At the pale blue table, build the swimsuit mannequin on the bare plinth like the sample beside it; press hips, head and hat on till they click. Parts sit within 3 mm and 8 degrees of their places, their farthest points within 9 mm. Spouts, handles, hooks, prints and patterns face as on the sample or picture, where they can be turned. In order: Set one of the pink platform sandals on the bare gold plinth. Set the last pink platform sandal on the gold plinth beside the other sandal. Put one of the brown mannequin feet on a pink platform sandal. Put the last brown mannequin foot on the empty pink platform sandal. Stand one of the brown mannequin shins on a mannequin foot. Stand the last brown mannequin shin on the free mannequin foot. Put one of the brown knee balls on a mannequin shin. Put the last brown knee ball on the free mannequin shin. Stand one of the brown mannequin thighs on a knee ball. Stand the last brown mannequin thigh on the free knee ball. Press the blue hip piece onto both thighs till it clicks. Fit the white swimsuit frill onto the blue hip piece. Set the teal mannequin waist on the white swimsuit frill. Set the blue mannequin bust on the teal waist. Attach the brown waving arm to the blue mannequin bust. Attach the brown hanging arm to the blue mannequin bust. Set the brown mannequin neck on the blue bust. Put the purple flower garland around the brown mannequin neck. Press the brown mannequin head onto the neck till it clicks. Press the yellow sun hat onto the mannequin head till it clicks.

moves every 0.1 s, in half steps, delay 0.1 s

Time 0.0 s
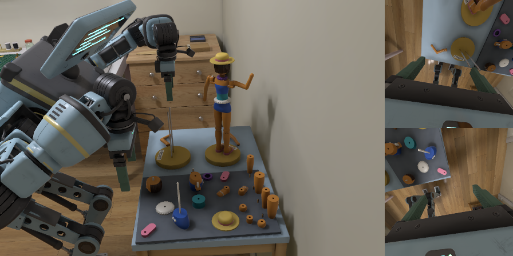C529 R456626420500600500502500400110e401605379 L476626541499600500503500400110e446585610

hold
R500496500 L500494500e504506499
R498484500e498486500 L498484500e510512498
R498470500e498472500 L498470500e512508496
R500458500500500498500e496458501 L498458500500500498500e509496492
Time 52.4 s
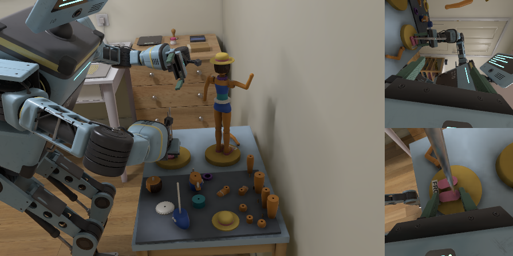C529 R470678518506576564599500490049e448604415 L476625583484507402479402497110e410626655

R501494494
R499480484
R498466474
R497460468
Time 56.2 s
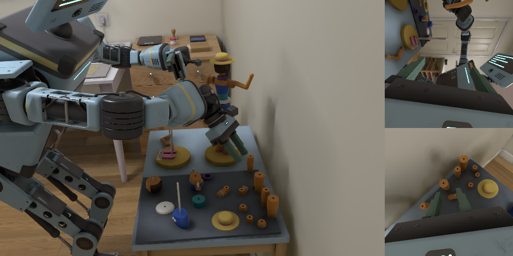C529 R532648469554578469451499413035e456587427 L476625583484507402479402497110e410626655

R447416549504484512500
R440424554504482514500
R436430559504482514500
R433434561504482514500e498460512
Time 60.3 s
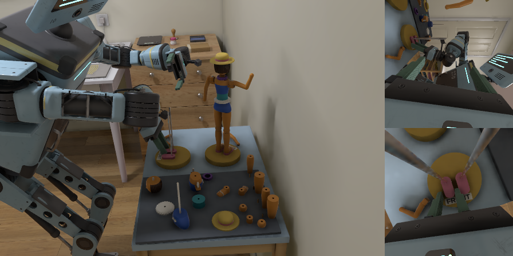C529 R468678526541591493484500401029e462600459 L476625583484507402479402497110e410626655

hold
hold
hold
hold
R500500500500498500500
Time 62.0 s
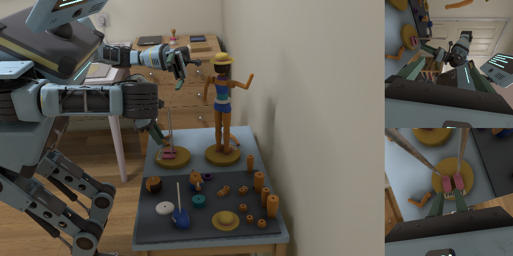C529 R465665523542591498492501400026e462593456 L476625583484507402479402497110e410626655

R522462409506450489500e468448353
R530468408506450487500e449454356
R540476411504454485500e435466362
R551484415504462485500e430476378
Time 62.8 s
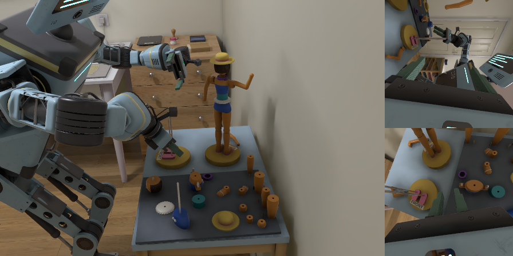C529 R484656487550581532551503414026e441579404 L476625583484507402478402496110e410626655

R588522445501490494500e487512484
R589526449499494496500e500518498
R590530457499496496500e511522508
R587534464e521524519
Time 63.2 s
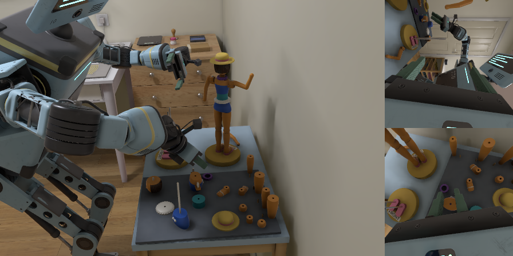C529 R504661475551579535557501418026e438581400 L476625582484507402478402497110e410626655

R577544465500498500500e524532523
R564544471
R540544482500500498500
R517536493
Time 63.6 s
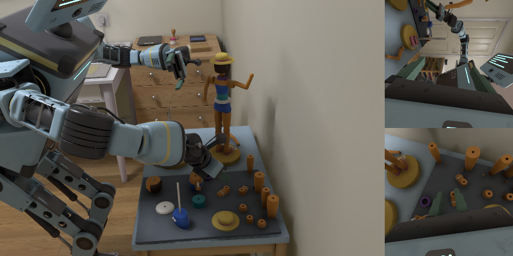C529 R519670469550578536558500418026e442586404 L476625582484507402478402497110e410625655

hold
R502502500
hold
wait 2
R500518500500498500507
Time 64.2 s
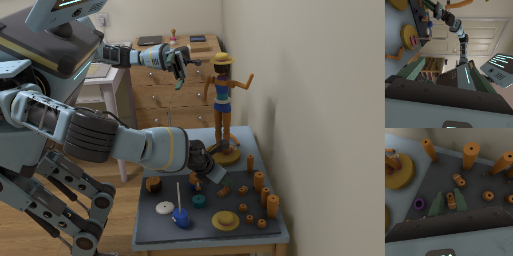C529 R521674468551578536558500418026e444589406 L476625583484507402479402497110e410626655

R500536500
R500538500
R500526500
R500512500
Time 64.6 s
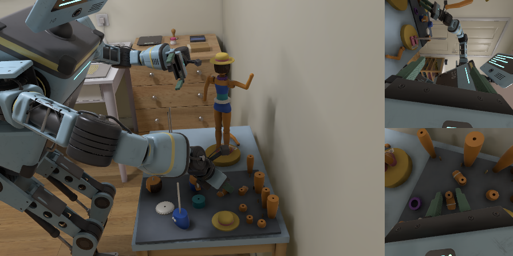C529 R521680468551578536558500419033e444593407 L476625583484507402479402497110e410626655

hold
hold
hold
R500500500500500500485
hold
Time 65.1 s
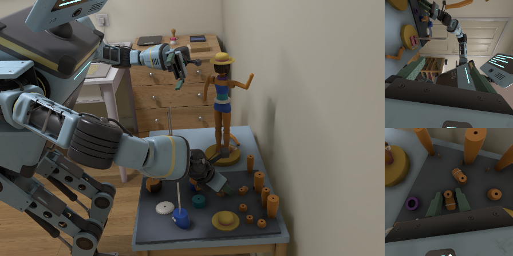C529 R521681468551578536558500419033e445594407 L476625583484507402479402497110e410626655

hold
hold
R500496500
R500480500
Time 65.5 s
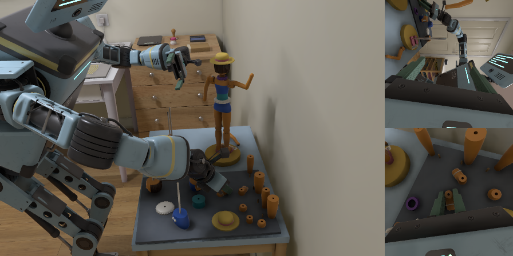C529 R521681468551578536558500419020e445594407 L476625583484507402479402497110e410626655

R500458500e490486485
R500434500
R498416502500502502500
R492402511500504502500
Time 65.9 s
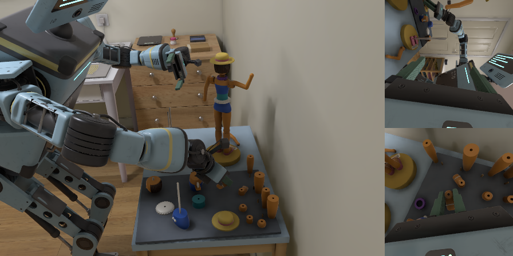C529 R521670468551578536558500419020e443591405 L476625582484507402479402497110e410626655

R483402521500506502500
R475408532498512502500e493448495
R467416544498516502500e499448508
R459426557498520502500
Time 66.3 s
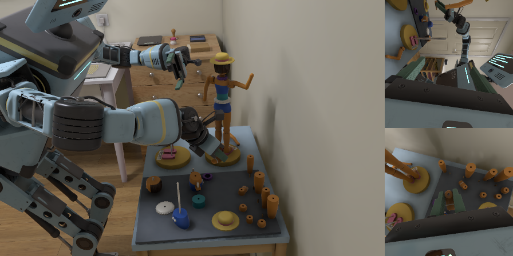C529 R516650474552579532552500415020e440580402 L476625582484507402478402497110e410626655

R451438562498524502500
R446448567498526502500
R445456572500528502500
R443462574500528502500e534464561
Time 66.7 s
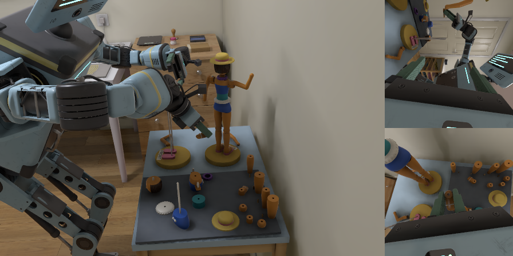C529 R505636487556580522536500407020e442572407 L476625582484507402479402497110e410626655

R441468576500528500500
R439472577500530500500
R439472577500530500500
R441472574500530498500e531466604
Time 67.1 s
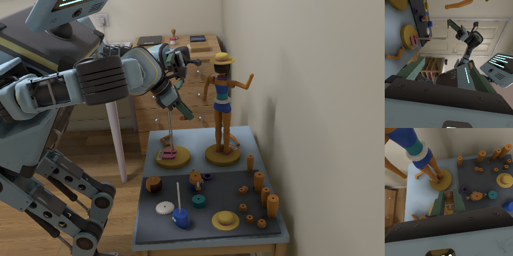C529 R492629504559580509515500401020e450565423 L476625582484507402479402497110e410626655

R441476574500528498500e524466610
R443486572502528498500e518478611
R448498565502526498500
R463512546500518498500
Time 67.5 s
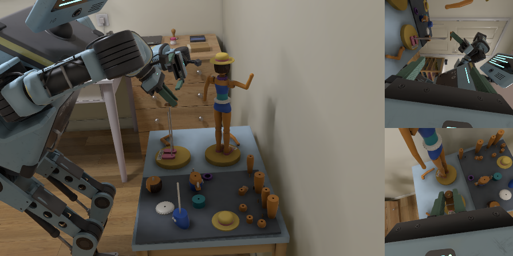C529 R481625518561579498496500400020e456559446 L476625583484507402479402497110e410626655

R480522526500508498500
R493518509
R498508500
hold
